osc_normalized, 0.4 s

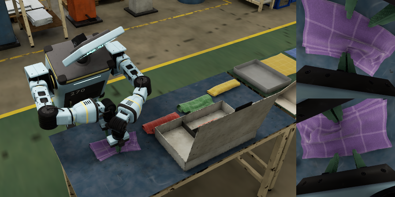R 450 1 30, 5 0 -100, -12 -99 -1, 42. L 553 -13 15, -13 1 -99, 2 100 1, 2. Base. Camera 1649 -501 1272, -67 42 -61, 54 84 -1

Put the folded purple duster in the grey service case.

[0.012, 0.005, -0.078, 0.002, 0.011, -0.005, 0.23, 0.000, 0.000, 0.000, 0.000, 0.000, 0.000, 1.00, 0.000, 0.000, 0.000]
